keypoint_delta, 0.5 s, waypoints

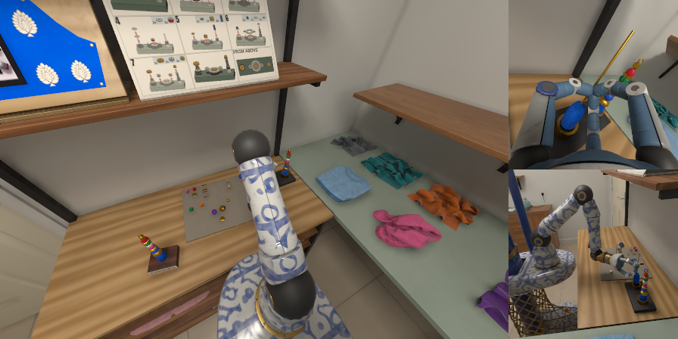R 86 577 634, 30 0 95, 95 0 -30, 0, tips 0 -9 132, 5 4 133, -7 4 132. Base. Camera 1501, 0 69 72, 100 0 0

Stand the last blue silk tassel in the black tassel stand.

R500507499500492500500491500t500507496i491494492m508495493 B500500500
